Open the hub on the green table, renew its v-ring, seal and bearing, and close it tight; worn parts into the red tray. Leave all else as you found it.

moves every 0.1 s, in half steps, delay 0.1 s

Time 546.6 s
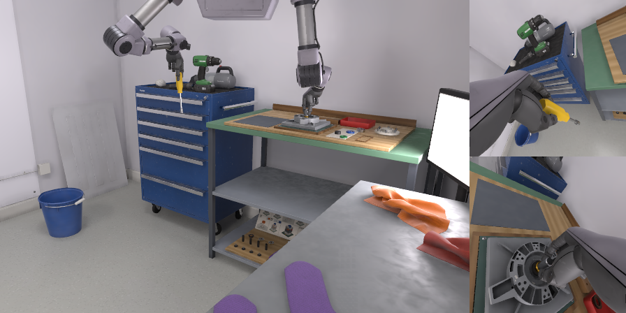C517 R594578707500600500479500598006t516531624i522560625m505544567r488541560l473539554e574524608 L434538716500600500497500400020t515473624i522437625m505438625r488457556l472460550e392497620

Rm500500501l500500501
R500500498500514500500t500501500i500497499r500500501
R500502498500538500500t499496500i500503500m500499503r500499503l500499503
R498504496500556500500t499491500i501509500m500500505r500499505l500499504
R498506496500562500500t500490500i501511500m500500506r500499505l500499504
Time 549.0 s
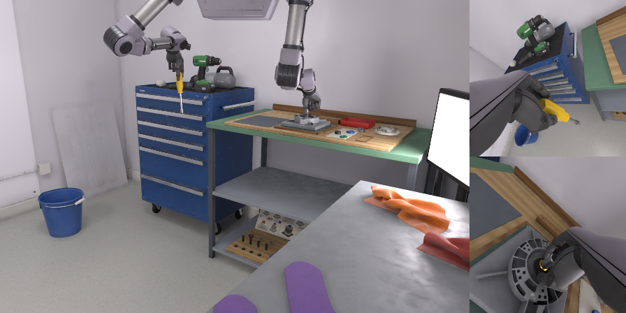C517 R594582706500600501546499589016t515525624i522568625m505544569r488541560l473539554e554525609 L434538716500600500497500400020t515473624i522437625m505438625r488457556l472460550e392497620

R498500500
R498500500498496500500
R498498500500476500500t500504500i500496499m500500498
R498498500500456500500
R500496502500446500500
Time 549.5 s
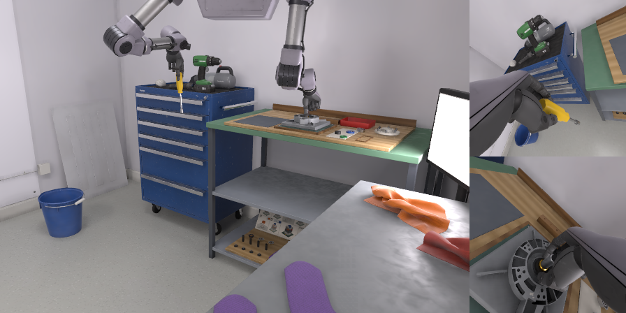C517 R594582706500600500540500592016t515525624i522568625m505544568r488541560l473539554e555525609 L434538716500600500497500400020t515473624i522437625m505438625r488457556l472460550e392497620

R500496502500444500500t500502500
R500496502500448500500t500502500m500500501
R500494502500452500500t500503500
R500492502500460502500
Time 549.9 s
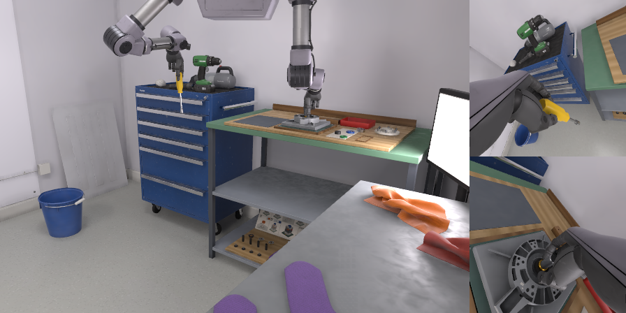C517 R594581707500600500502500600013t515527624i522565625m505544567r488541560l473539554e566525608 L434538716500600500497500400020t515473624i522437625m505438625r488457556l472460550e392497620

R500490500500468502500t500503499i500498500
R500488500500482500500i500498500
R500486500t499499500i500503501m500499507r500499506l500499505
Rt499501501i500500501
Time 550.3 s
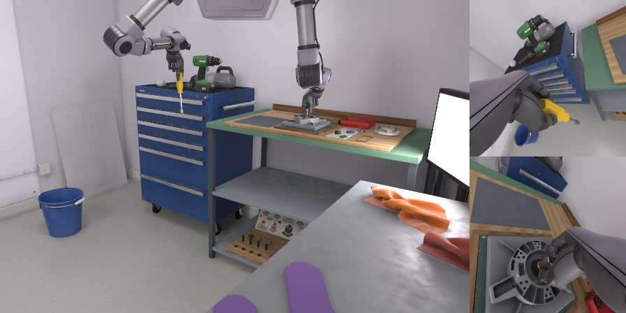C517 R594579707500600500479500598008t516531623i522563624m505544568r488541560l473539554e573524608 L434538716500600500497500400020t515473624i522437625m505438625r488457556l472460550e392497620

Ri500498501
Rt500503500
Rt500504500i499495500
Rt500504500i499495500
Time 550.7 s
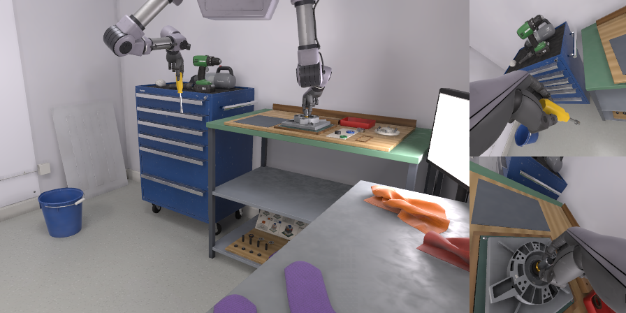C517 R594578707500600500479500598006t515532624i522562626m505543575r489540566l473538559e574524608 L434538716500600500497500400020t515473624i522437625m505438625r488457556l472460550e392497620

Rt500501500i500499500
Rt501503499i500495498m500500499r500500499
R500500500t501504499i500494498m500500497r500500497l500500498
Rt501505499i500493498
Rm500500497r500500497l500500497
